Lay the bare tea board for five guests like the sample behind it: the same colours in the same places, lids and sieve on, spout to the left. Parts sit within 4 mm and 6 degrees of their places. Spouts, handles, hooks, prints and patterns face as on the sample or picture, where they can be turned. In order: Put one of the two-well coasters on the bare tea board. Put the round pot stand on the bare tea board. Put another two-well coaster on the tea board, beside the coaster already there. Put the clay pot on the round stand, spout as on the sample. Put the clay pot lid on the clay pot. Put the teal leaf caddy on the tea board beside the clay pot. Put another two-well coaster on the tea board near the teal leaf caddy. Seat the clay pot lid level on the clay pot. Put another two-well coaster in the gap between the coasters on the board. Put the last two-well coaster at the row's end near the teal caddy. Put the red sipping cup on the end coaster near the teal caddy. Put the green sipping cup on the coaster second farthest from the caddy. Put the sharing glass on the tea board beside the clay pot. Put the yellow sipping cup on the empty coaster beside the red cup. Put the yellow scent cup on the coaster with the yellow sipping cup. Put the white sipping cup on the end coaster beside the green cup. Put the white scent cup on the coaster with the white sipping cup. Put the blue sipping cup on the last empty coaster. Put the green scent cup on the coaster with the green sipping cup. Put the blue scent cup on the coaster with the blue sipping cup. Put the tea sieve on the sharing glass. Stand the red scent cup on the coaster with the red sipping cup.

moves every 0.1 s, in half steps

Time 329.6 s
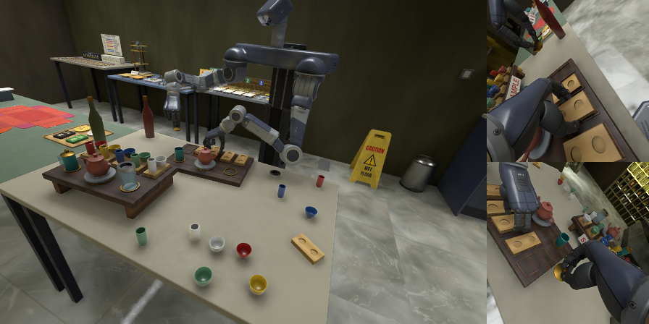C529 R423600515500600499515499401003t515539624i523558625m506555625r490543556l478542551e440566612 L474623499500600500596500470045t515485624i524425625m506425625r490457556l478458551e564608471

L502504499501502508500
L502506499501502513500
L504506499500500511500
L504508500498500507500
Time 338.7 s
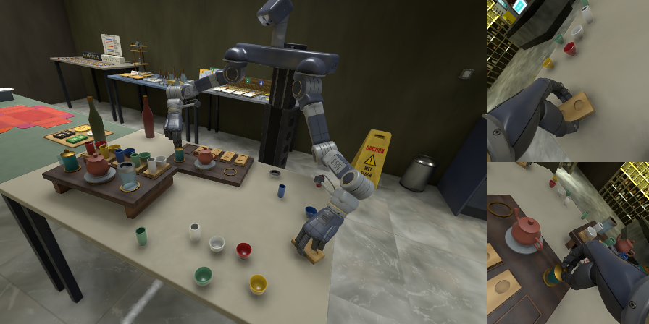C529 R434610480503600496511496401003t515539624i524557625m506555625r490543556l478542551e426570585 L561632365498600499584502555045t515485624i524425625m507425626r490458556l478458551e593594452

Rt500506498i499497499m500496498 L492476512499502498500
Rt500499500i500499500m500499500 L482452524501504497500
Rt500499500i500502500m500502500 L463446547502508499500
Rt500498500i500503500m500503500 L445452567502512499500
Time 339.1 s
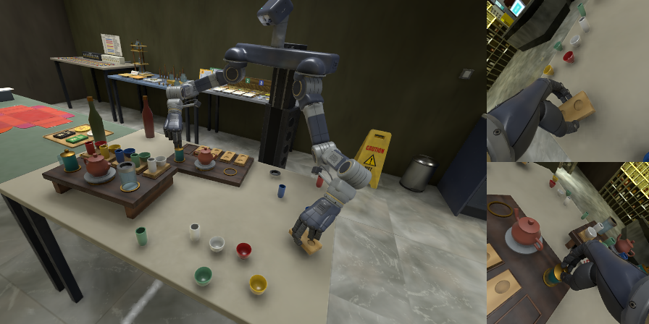C529 R434610480503600496511496401005t516537624i524558626m507556625r490543556l478542551e426570585 L558626368499600499585501553045t515485624i524425625m507425626r490458556l478458551e593596453

Rt500497500i500504500m500504500 L436460579501512497500
R501496502t500494500i500506500m500507500r500499502l500499501 L433464580500514500500
R501480502501500502500m500507500r500496503l501498505 L433468580501514502500
R499462503503502503500t500496500i500502500m500504500r500499505l500499503 L435470581502512499500e488516520
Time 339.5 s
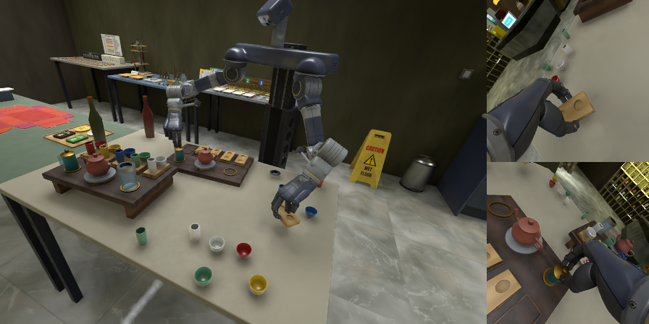C529 R434609480502600496511496401017t515532624i524564626m507563625r490541558l478541553e426570584 L542616387500600499590500543045t515485624i524425625m507425626r490458556l478458551e589601460

R487452511506508504500r500499503l501499505e481460497 L435472581502512499500e490512517
R471446520505514502500r500500502l500499504e485456506 L433472580501514502500
R460444529503516501500r500501504 L433474580501514502500
R453448534501516502500r500501504l500499502 L433474582500514500500
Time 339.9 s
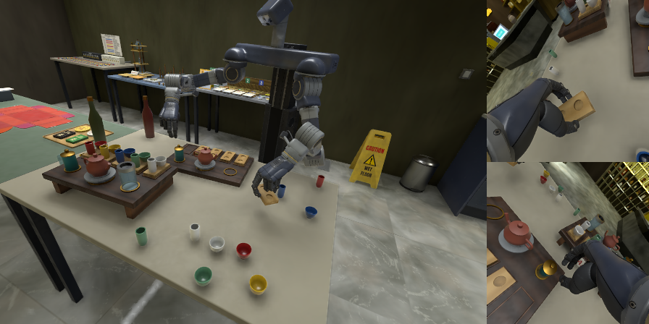C529 R429599483500600500503500400019t515530624i524565626m507565625r490541561l478540558e423561586 L529611403500600500594500535045t515485624i524425625m507425626r490458556l478458551e586604463

R452450536500516500500r500500502l501500501 L433474582500514500500
R449452535500516500500r500499501l501500501 L435476581503512501500t501485498m499509497r500499500
R447456536500516500500r500499501e502472521 L435476581503512501500
R447458536502516499500 L435476579500514500500
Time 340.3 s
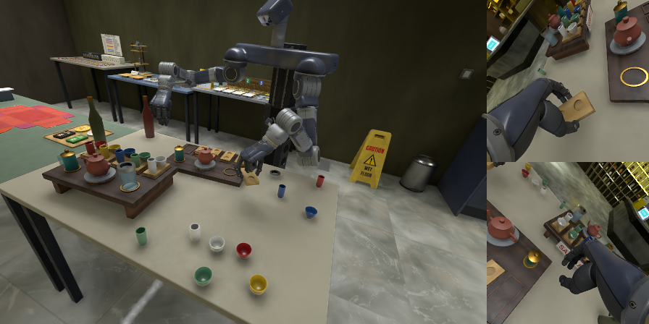C529 R416587492500600500489500401019t515530624i524565626m507565625r490541565l479539559e424556592 L512605423500600500597500524045t515485624i524425625m506425625r490457556l478458551e581605464

R448456538500516500500r500500501 L433476580500514500500
R448456538500516500500 L433476580501512502500e472490479
R448458538500518500500 L435478581501512502500
R447458536501518502500 L435480581500514500500
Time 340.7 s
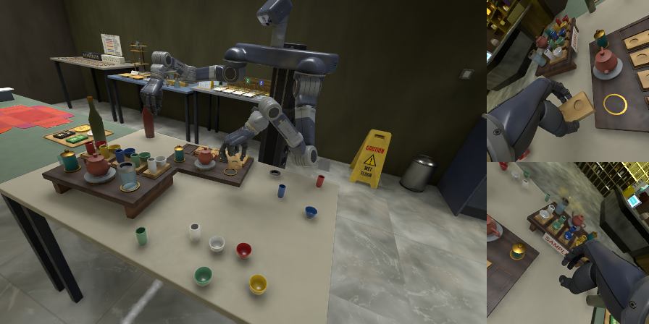C529 R406579499500600500478500402019t515530624i524565626m507565625r490540566l479539560e425552597 L498601439500600500599500516045t515485624i524425625m506425625r490457556l478458551e574603459

R447458536501516502500e501470514 L435480581500514500500
R447458536500516500500 L435482581501512502500
R446456538500516500500 L433484582501512502500
R448458538500516500500 L433486582501514502500
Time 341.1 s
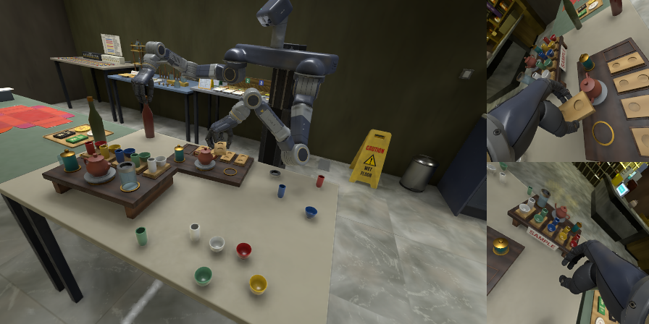C529 R393570507500600500466500406019t515530624i524565626m507565625r490540566l479539560e425546600 L483597457500600500600500506045t515485624i524425625m506425625r490457556l478458551e562599454

R453462534500516500500 L435490581500514500500e439472492
R458464529501514502500 L435492581500512500500e438470494
R465470525501510502500 L433496582501512502500
R473476519500506500500 L433500582501514502500
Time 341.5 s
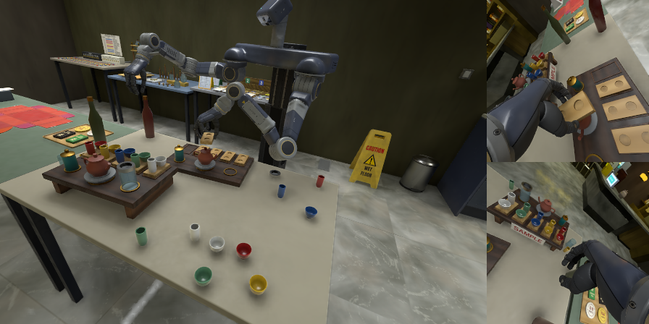C529 R381561515500600500455500411019t515530624i524565626m507565625r490540566l479539560e426541601 L466595478501600500600499494045t515485624i524425625m506425625r490457556l478458551e547593453

R487484511 L435506581501514502500
L436514579501512502500
L438524578501512502500
L439534575501512502500
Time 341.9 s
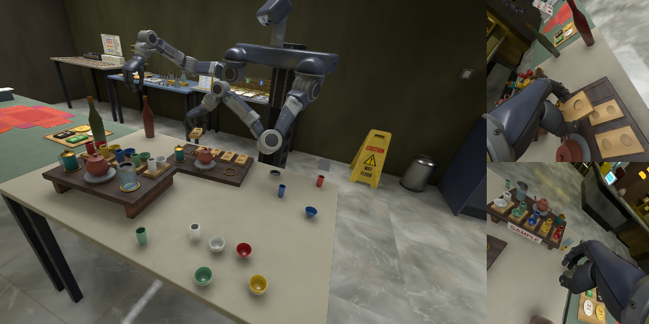C529 R379559516500600500454500411019t515530624i524565626m507565625r490540566l479539560e425541600 L451598495501600500599499484045t515485624i524425625m506425625r490457556l478458551e533589459

L445552569501514502500
L454568557501514502500e479502528
L468576538501512502500e495510521
R504498499 L483576522501510502500e507516517
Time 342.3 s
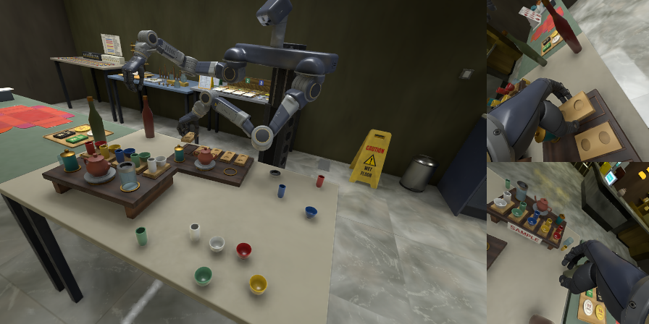C529 R379559516500600500454500411019t515530624i524565626m507565625r490540566l479539560e425540600 L440612508501600500597499474045t515485624i524425625m506425625r490457556l478458551e528589465

L494564511501506502500
L499546503
L503524501499502503500
hold
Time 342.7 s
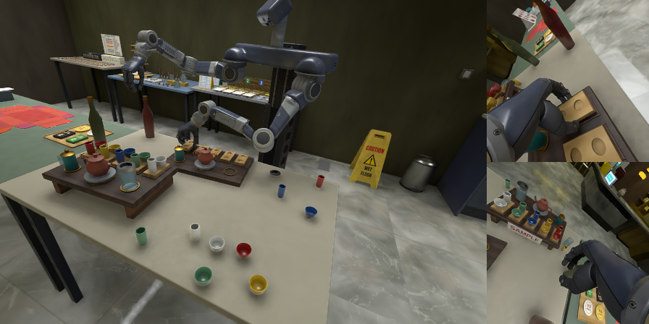C529 R379559516500600500454500411019t515530624i524565626m507565625r490540566l479539560e425540600 L438623510500600500596500471045t515485624i524425625m506425625r490457556l478458551e530592467

L502500499500500500500
hold
hold
hold
L504498500t499485498m501508498
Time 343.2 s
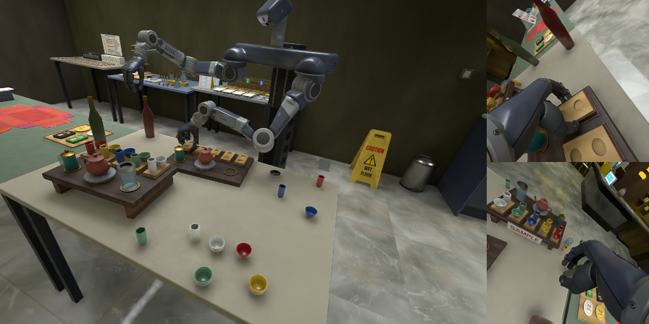C529 R379559516500600500454500411019t515530624i524565626m507565625r490540566l479539560e425540600 L438623510500600500596500471045t515485624i524425625m506425625r490457556l478458551e530592467

R504498500
R506498500
hold
hold
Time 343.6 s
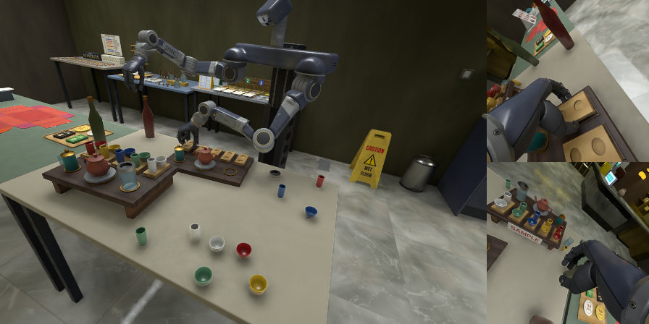C529 R380559516500600500454500411019t515530624i524565626m507565625r490540566l479539560e425541600 L438623510500600500596500471045t514485624i524425625m507425625r490457556l478458551e530592467

hold
L504500499497498508500t502485498m499508498
L506504498493496516500
L506506498496496512500
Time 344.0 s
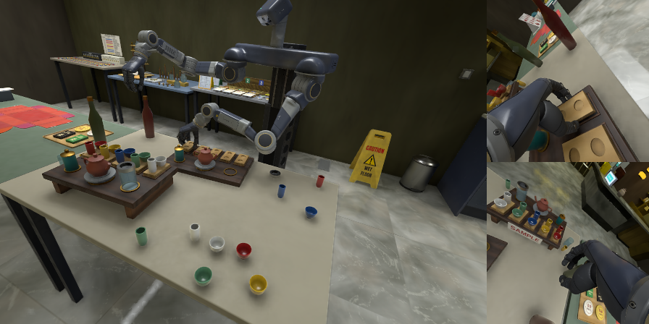C529 R380559516500600500454500411019t515530624i524565626m507565625r490540566l479539560e425541600 L438624510494600497596505472045t515485624i524425625m506425625r490457556l478458551e533594467

L504508500498498507500
L505506502
L508504503499500498500
L504502500502500493500
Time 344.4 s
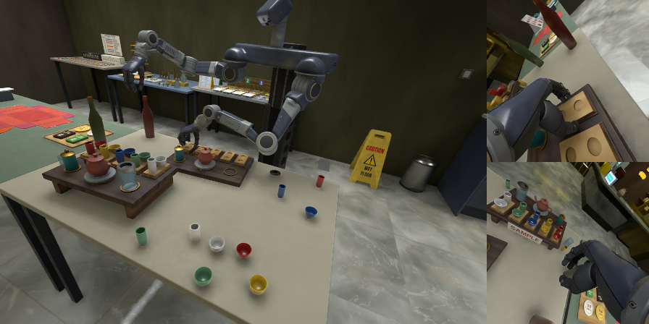C529 R380559516500600500454500411019t515530624i524565626m507565625r490540566l479539560e425541600 L439625510493600497596506473045t514485624i524425625m506425625r490457556l478458551e535596468

L500504500503500490500
L497504499502500493500
L499502498
L499498498502500499500
